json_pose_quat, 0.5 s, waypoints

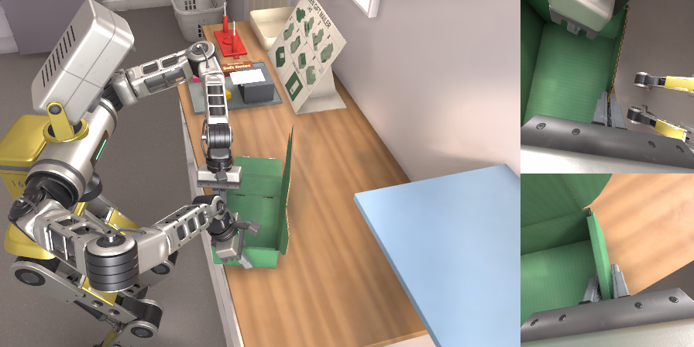R 492 -145 824, 43 1 -90, 1 -100 -1, 17. L 403 -13 856, 3 -36 -93, -100 0 -3, 3. Base. Camera 567 -842 1817, -5 71 -70, 100 9 2
{"right": {"position": [0.492, -0.145, 0.824], "rotation": [0.006, -0.976, -0.002, -0.219], "gripper": 0.017}, "left": {"position": [0.403, -0.013, 0.856], "rotation": [0.118, 0.692, -0.698, 0.139], "gripper": 0.003}, "base": [0.000, 0.000, 0.000]}

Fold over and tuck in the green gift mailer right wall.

{"right": {"position": [0.495, -0.147, 0.831], "rotation": [-0.002, -0.970, 0.006, -0.242]}, "left": {"position": [0.405, -0.013, 0.857], "rotation": [0.124, 0.692, -0.698, 0.138], "gripper": 0.000}}
